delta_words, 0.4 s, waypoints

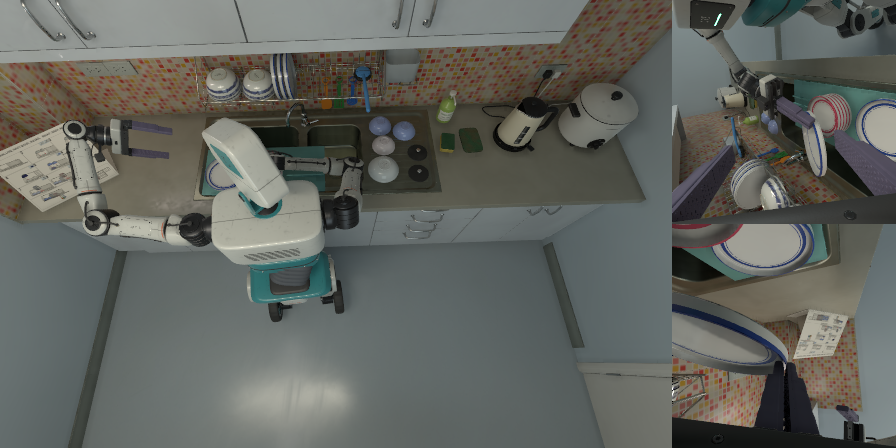R -482 1113 778, -92 25 30, -36 -19 -92, 3. L -629 952 722, 85 50 18, -49 86 -11, 128. Base. Camera 1350, -2 92 39, 100 2 0

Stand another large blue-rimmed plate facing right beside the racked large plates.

R right 115 up 101 away 38 tipnear 6 cw 8 tipleft 25 close 2 L right 0 tipaway 0 B500500500
